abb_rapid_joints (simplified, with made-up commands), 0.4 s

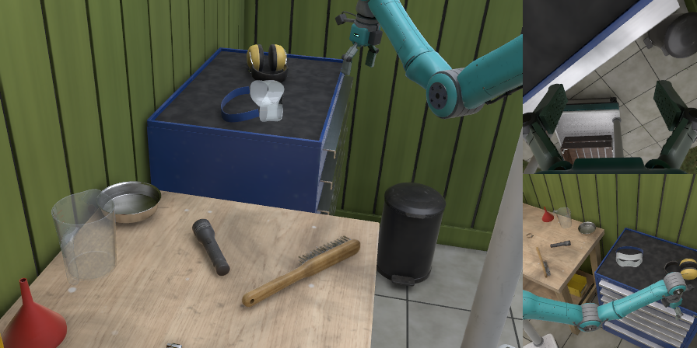R joints 19 44 76 1 -114 -18, 985 -233 104, 10 -1 -100, -1 -100 1, 96. Camera 61 1047 626, 62 -61 -49, -69 -72 3
MoveAbsJ [19.2,43.6,76.4,1.4,-114.4,-18.1], v10, fine, tool0;
g_MoveTo 96.0;

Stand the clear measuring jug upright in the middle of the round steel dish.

MoveAbsJ [15.3,44.2,83.8,2.8,-113.9,-11.2], v300, fine, tool0;
g_MoveTo 53.5;
